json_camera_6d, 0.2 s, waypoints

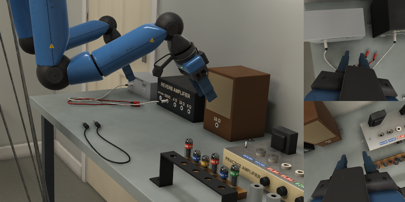R 152 -22 1418, 48 78 40, 34 26 -90, 50. L -86 -98 2011, 38 86 34, 23 27 -94, 32. Base. Camera 1392, 4 -96 -26
{"right": {"position": [0.152, -0.022, 1.418], "rotation": [0.812, -0.568, 0.136, 0.335, 0.262, -0.905], "gripper": 0.050}, "left": {"position": [-0.086, -0.098, 2.011], "rotation": [0.896, -0.434, 0.095, 0.230, 0.269, -0.935], "gripper": 0.032}, "base": [0.000, 0.000, 0.000]}

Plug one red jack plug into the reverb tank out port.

{"right": {"position": [0.153, -0.022, 1.419], "rotation": [0.812, -0.567, 0.137, 0.335, 0.262, -0.905], "gripper": 0.050}, "left": {"position": [-0.071, -0.068, 1.971], "rotation": [0.887, -0.461, -0.026, 0.106, 0.259, -0.960], "gripper": 0.033}, "base": [0.000, 0.000, 0.000]}
